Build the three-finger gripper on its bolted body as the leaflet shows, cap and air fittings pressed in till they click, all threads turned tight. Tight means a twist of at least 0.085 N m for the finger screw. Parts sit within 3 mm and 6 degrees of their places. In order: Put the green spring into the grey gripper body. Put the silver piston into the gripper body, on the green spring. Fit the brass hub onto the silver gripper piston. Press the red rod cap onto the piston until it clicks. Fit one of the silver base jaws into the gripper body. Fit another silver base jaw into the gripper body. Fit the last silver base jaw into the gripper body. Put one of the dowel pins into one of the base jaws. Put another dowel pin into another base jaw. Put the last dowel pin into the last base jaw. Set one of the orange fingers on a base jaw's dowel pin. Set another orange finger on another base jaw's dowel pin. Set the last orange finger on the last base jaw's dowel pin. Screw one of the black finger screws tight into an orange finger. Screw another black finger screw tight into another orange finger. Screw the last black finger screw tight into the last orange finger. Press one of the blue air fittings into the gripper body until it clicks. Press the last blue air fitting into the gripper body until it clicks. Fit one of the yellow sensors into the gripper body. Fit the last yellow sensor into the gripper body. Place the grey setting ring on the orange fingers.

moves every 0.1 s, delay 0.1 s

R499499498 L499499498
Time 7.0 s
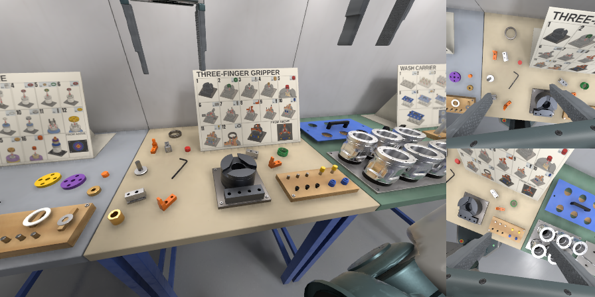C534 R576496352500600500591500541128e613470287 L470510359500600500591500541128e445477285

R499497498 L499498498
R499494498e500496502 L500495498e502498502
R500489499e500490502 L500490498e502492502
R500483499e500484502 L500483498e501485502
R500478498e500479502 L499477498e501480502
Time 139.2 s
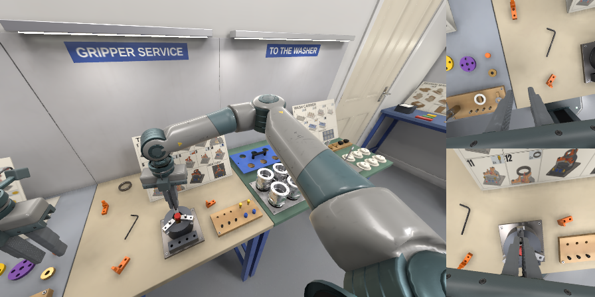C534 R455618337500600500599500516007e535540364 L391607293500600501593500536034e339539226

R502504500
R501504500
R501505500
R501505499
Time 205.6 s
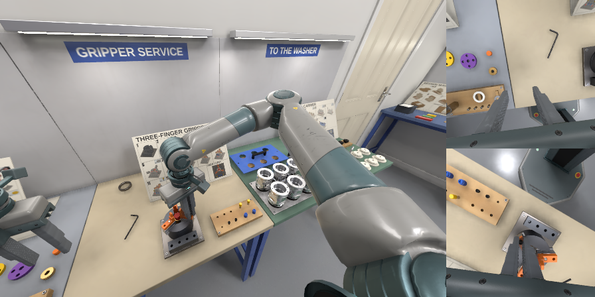C534 R471620329500600500426500433008e546537365 L391606293500600500591500541054e339540227

R501499500500535500500
R502499499500534500500
R502499499500534500500
R502499499501534500500
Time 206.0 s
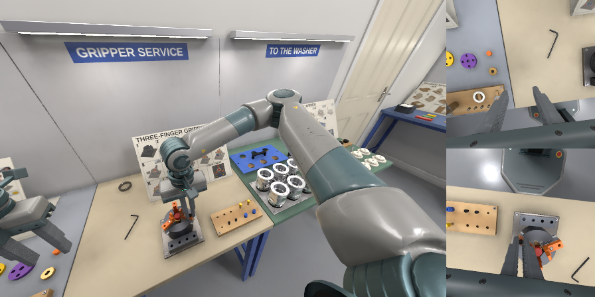C534 R471620329500600500406500467009e546536365 L391606293500600500591500541054e339541227

R501499500501535500500e498495499
R501499500501535500500
R501499500500534500500
R501499499500534501500
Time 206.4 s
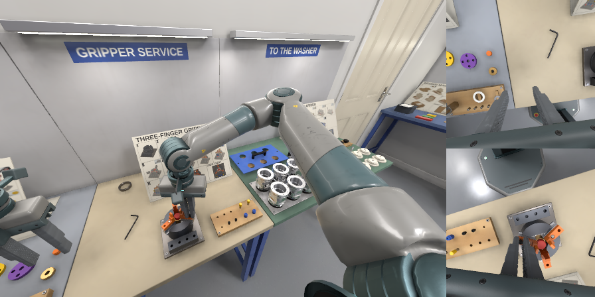C534 R471620329500600500400500506009e545534365 L391606293500600500591500541054e339541227

R501499499500532501500
R501499499500523501500
R501499500500512500500
hold
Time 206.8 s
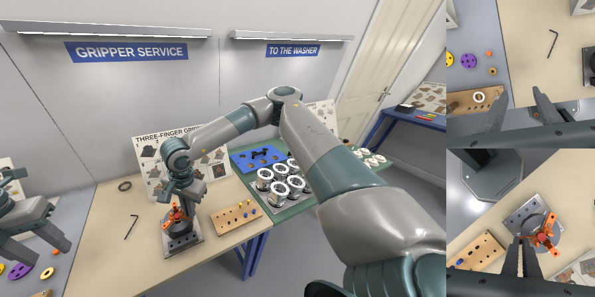C534 R471620329500600500409500542008e545534365 L391606293500600500591500541054e339540227

hold
hold
R501499500500500500510
R501499500500500500508
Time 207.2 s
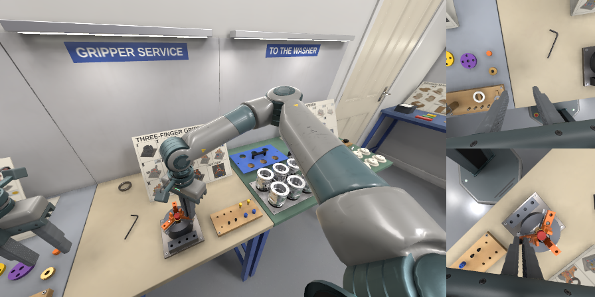C534 R471620329500600500411500545008e545534365 L391606293500600500591500541054e339540227

hold
hold
R503498499500499500500
R508492500500494500500
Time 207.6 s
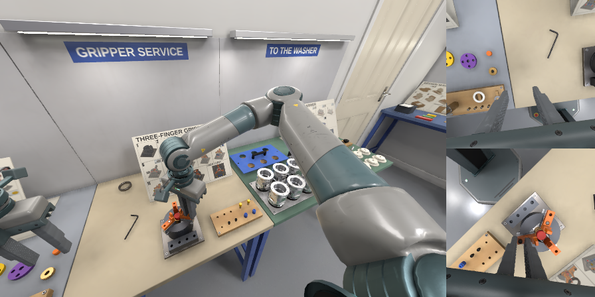C534 R471620329500600500411500545016e545534365 L391606293500600500591500541054e339540227

R515486501500486500500
R526488503500475501500e527494499
R534495503500465500500
R539502505500459500500
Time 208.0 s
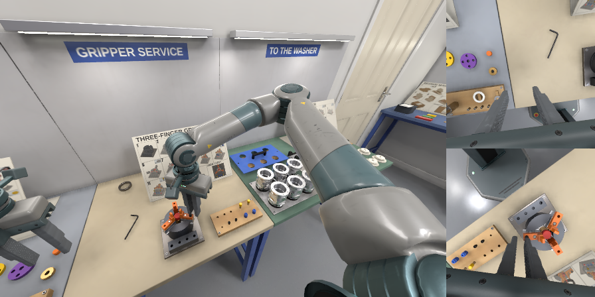C534 R476617329500600500404500527016e550532365 L391606293500600500591500541054e339540227

R539506505500456500500
R537508505500456500500
R535509504500455500500e538511498
R534510504500455499500e535509497
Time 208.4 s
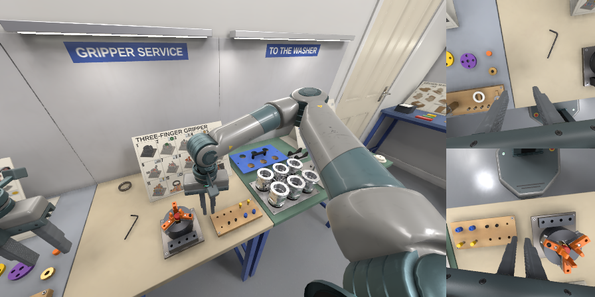C534 R488619331499600500403500477016e564535365 L391606293500600500591500541054e338541227

R533511504500455499500e534509496
R533512504500456499500e534511495
R532514504500456500500e536513494
R532517504500456500500e535514493
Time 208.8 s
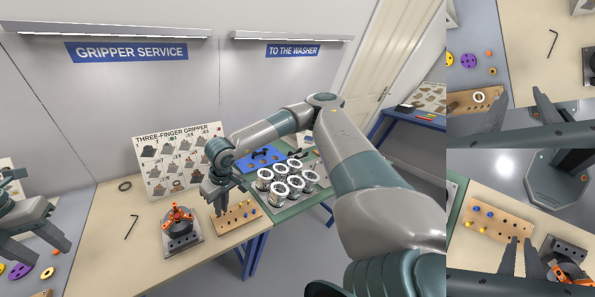C534 R499623333500600500427500431016e576538363 L391606293500600500591500541054e338541227

R532520503500456500500e533515492
R529525503500456500500
R525530502500459500500
R516529502500471500500
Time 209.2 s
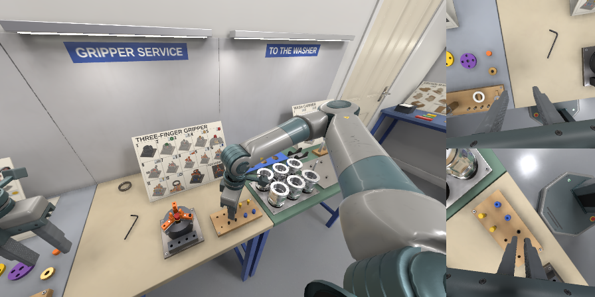C534 R510630334500600500471500404016e587543361 L391606293500600500591500541054e338541227

R509524500500484500500
R502514500
hold
hold
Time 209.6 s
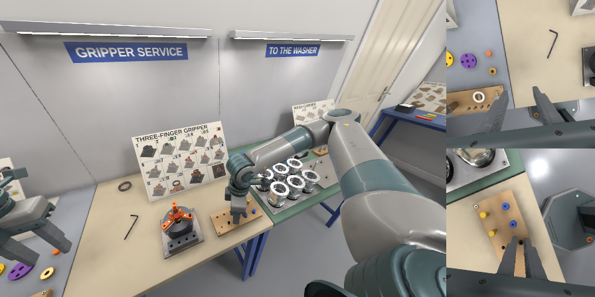C534 R513638335500600500490500400016e591549360 L391606293500600500591500541054e338541227

R501500499
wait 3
R500499499
R499499499
hold
hold
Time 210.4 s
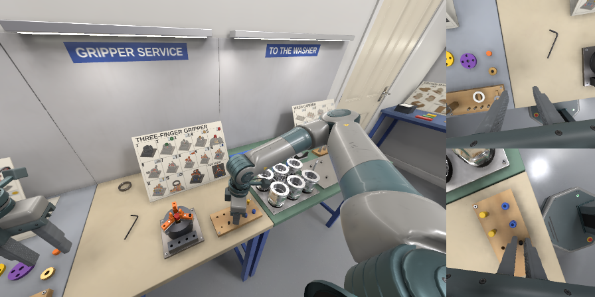C534 R512638335500600500490500400016e591549360 L391606293500600500591500541054e338541227

hold
R500499499500500500484
hold
hold
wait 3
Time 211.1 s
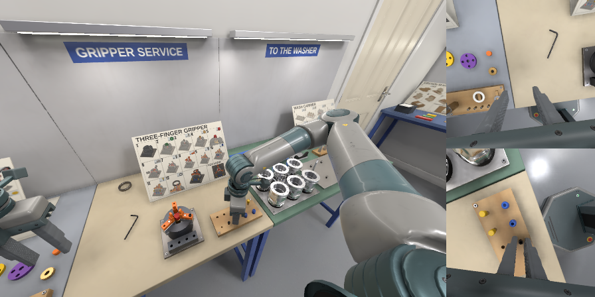C534 R512638335500600500490500400016e591549360 L391606293500600500591500541054e338541227

hold
hold
R501498499
R501490499501499500500
R499480499501496500500e498484500
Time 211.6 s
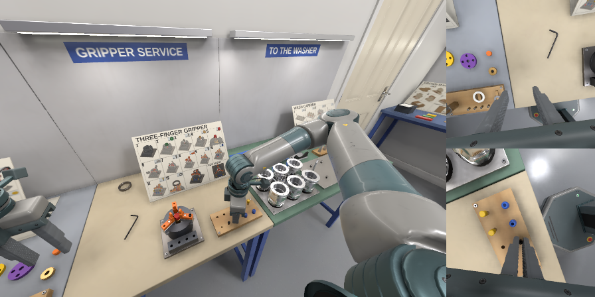C534 R512638335500600500490500400008e591549360 L391606293500600500591500541054e338541227

R490467497500487500500
R479458494500476499500
R465455490500465499500
R455457487500459499500
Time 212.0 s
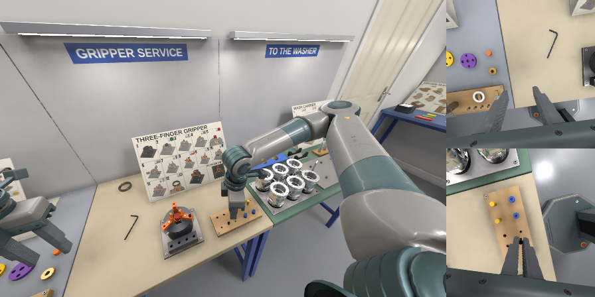C534 R508628334500600500508500400008e588543360 L391607293500600500591500541054e338541227

R449462486500455500500e441472508
R447467486499454500500e441476506
R447472486499453500500e442481504
R447475486499454500500e441487502
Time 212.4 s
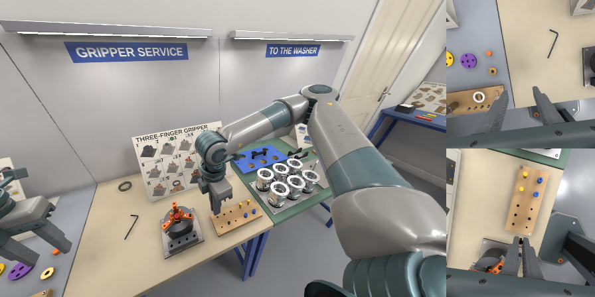C534 R491615329501600500556500417008e569532363 L391606293500600500591500541054e339540227

R446479485500454501500e441491500
R444482485500454501500e440495498
R441487484500453501500e438499496
R439493484500454501500
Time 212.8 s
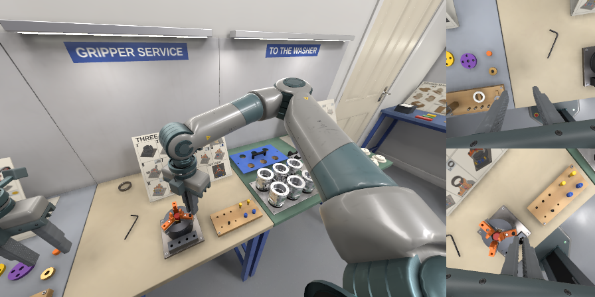C534 R472608325501600500591499459008e549528364 L391606293500600500591500541054e339540227

R443505485500458501500
R452516487500464501500
R469522492500474501500
R484522496501483501500
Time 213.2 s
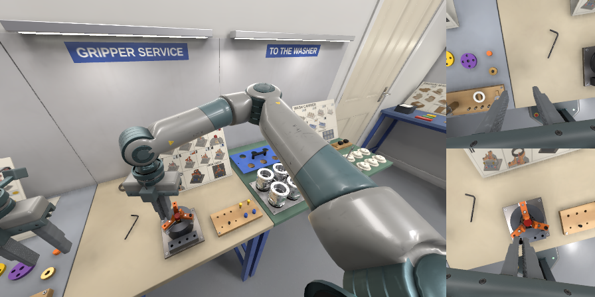C534 R454610320501600500600499506008e529531362 L391607293500600500591500541054e339541227

R496515499501491501500
hold
hold
hold
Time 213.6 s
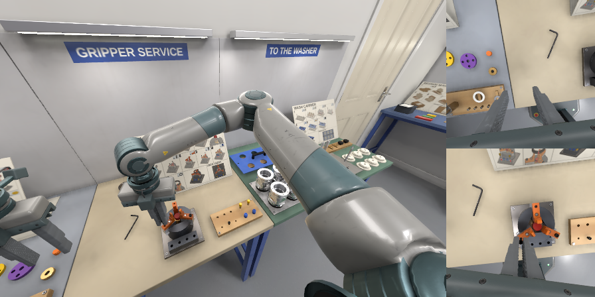C534 R451615319500600500599500517008e524536361 L391606293500600500591500541054e339540227

hold
hold
hold
R502499500
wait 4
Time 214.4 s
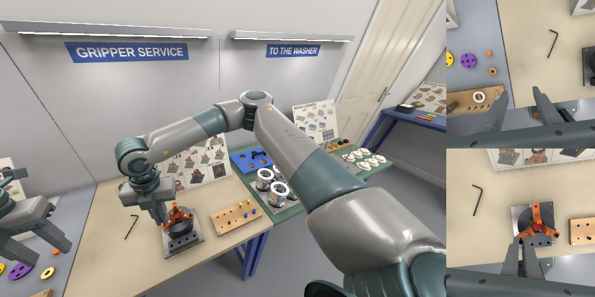C534 R451615320500600500599500517008e524536361 L391606293500600500591500541054e339541227

R501500498
R502501497
R502503497
R502504498
R501505499
R501505500
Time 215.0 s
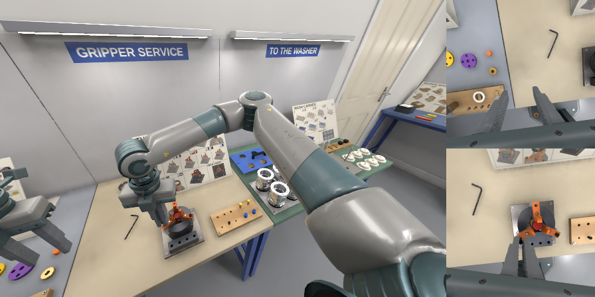C534 R451616319500600500599500517008e524537361 L391606293500600500591500541054e339541227

R501505500
R502506500
R502506500
R502505499
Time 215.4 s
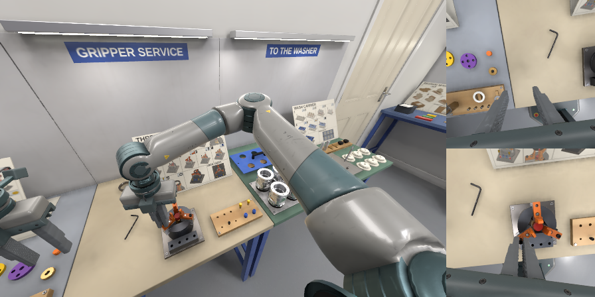C534 R451618319500600500599500517008e523538361 L391606293500600500591500541054e339541227

R501503499
hold
R501500500
hold
